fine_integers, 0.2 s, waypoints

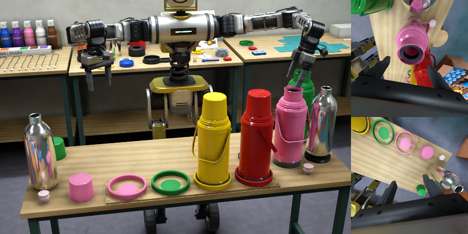R 493 -380 410, 0 0 -100, 59 -81 0, 68. L 476 386 374, -2 -30 -96, 100 -6 0, 97. Base. Camera 2063 -329 973, -90 13 -41, 15 99 -1
49253,-38006,40963,29875,9713,49,6802,47623,38631,37403,21284,20001,-3269,9656,0,0,0

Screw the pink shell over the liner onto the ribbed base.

49288,-38008,40969,29882,9735,48,6802,47635,38633,37405,21286,19980,-3241,9656,29,-1,-1
